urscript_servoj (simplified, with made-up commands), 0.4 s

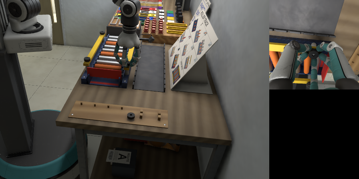R joints 33 25 106 0 50 126, 493 -283 893, -1 0 -100, -93 -36 1, 32, tips 0 -25 145, 22 -6 145, 12 20 145, -14 20 145, -24 -11 146. Torso joints 609. Base. Camera 221 -1242 1425, 26 78 -56, 96 -27 6
servoj([0.5761, 0.4379, 1.8415, -0.0070, 0.8656, 2.2062])
rq_move(203)
set_thumb([0.000, -0.025, 0.145])
set_index([0.022, -0.006, 0.145])
set_middle([0.012, 0.020, 0.145])
set_ring([-0.014, 0.020, 0.145])
set_little([-0.024, -0.011, 0.146])
set_torso([0.609])
set_base([0.000, 0.000, 0.0000])

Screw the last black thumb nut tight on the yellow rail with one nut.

servoj([0.5756, 0.4107, 1.8357, -0.0071, 0.8991, 2.2242])
rq_move(189)
set_thumb([0.000, -0.028, 0.147])
set_index([0.027, -0.009, 0.146])
set_middle([0.016, 0.024, 0.146])
set_ring([-0.017, 0.023, 0.146])
set_little([-0.027, -0.009, 0.146])
set_base([0.000, 0.000, -0.0003])
